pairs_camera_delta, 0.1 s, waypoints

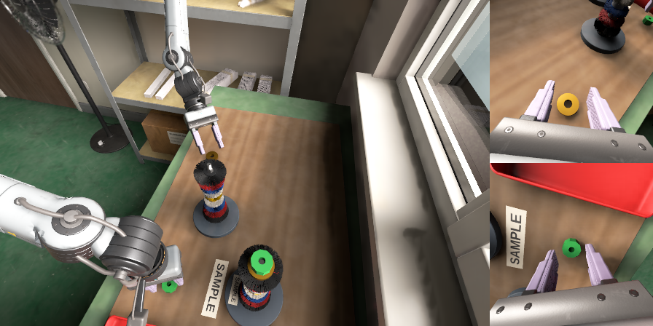R -169 253 513, -2 64 77, -97 18 -17, 45. L -107 -49 761, 33 94 7, -89 34 -31, 53. Base. Camera 615, 2 -64 -77

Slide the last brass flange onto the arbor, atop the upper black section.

R: position x=+0 y=-1 z=+0 rotation rx=-0.2 ry=-0.1 rz=-0.3 | L: position x=+0 y=+10 z=+12 | base forward=+0 left=+0 turn_left=+0.0
